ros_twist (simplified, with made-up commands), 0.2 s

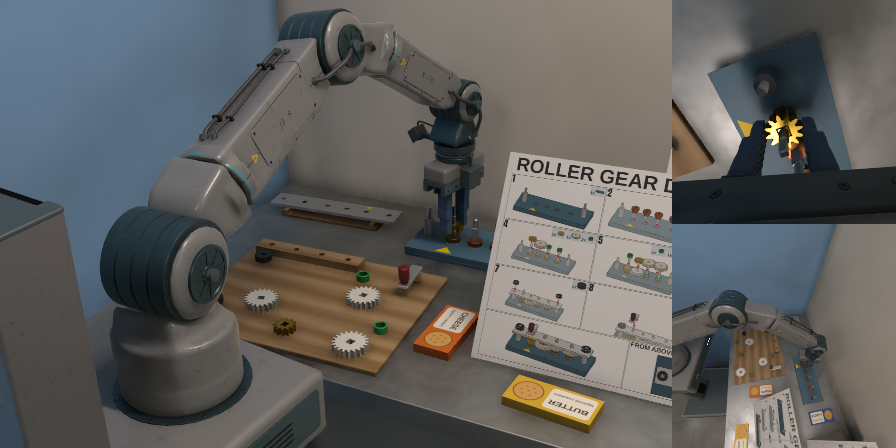R 720 2 54, 0 0 -100, 99 -14 0, 33. Base. Camera -538 -693 765, 72 54 -44, 58 -81 -5

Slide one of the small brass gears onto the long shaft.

twist: {linear: {x: -0.001, y: 0.000, z: -0.055}, angular: {x: 0.00, y: 0.00, z: 0.00}}
gripper: {position: 0.022}
cmd_vel: {linear: {x: 0.000, y: 0.000}, angular: {z: 0.00}}
